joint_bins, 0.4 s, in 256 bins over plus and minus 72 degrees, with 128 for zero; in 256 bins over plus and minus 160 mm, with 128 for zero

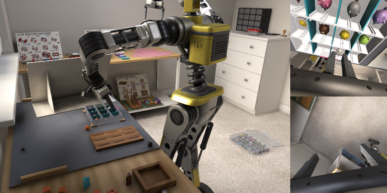R joints 125 29 -125 45 -59 92 73, 586 -317 422, 15 0 -99, -88 -45 -13, 110. L joints 62 87 -98 114 102 -56 87, 265 321 51, -14 -40 -91, 95 -32 0, 17. Torso joints 464. Base. Camera -655 995 551, 66 -66 -37, -70 -71 1

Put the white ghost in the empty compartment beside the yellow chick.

128 128 128 128 128 128 128 255 126 126 127 126 127 132 127 32 128 128 128 128
